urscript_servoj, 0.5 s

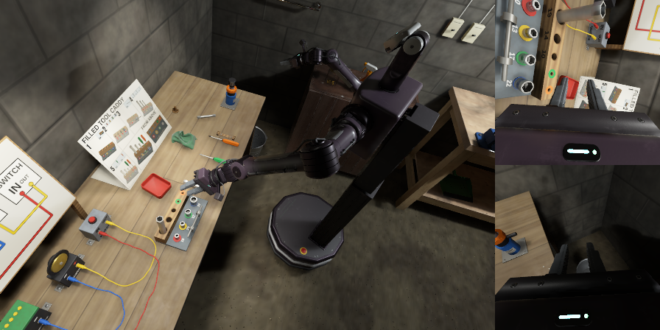R joints 18 34 -4 107 -45 -53 -116, 643 -279 221, 83 3 -56, 3 -100 -1, 30. L joints 13 113 -57 106 -9 -32 39, 424 680 169, 56 60 -57, 48 34 81, 32. Torso joints 796. Base. Camera -28 1031 1100, 31 -52 -79, -76 -64 13
servoj([0.3116, 0.5945, -0.0644, 1.8685, -0.7778, -0.9251, -2.0327]) # right
rq_move(185) # right
servoj([0.2320, 1.9700, -0.9964, 1.8435, -0.1484, -0.5632, 0.6863]) # left
rq_move(182) # left
set_torso([0.796])
set_base([0.000, 0.000, 0.0000])

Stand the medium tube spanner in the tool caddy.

servoj([0.1133, 1.9636, -0.9777, 1.8708, 0.0319, -0.5804, 0.2879]) # left
